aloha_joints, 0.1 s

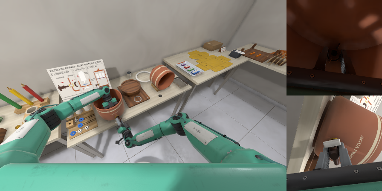R joints 50 -3 -123 72 -53 -69 4, 508 204 54, 82 57 1, -32 45 83, 21. L joints 54 36 -74 67 96 -89 61, 567 245 60, -46 -32 -83, 58 -81 -1, 28. Torso joints 701. Base. Head 0 48. Camera 134 2 770, 67 0 -75, 0 -100 0
[0.950, 0.632, -1.299, 1.165, 1.681, -1.555, 1.064, 0.26, 0.864, -0.050, -2.144, 1.256, -0.926, -1.211, 0.072, 0.19, 0.701, 0.000, 0.000, 0.000, 0.000, 0.838]

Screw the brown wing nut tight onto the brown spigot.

[0.956, 0.628, -1.296, 1.147, 1.683, -1.564, 1.053, 0.00, 0.864, -0.051, -2.143, 1.253, -0.924, -1.209, 0.073, 0.00, 0.701, 0.000, 0.000, 0.000, 0.000, 0.838]
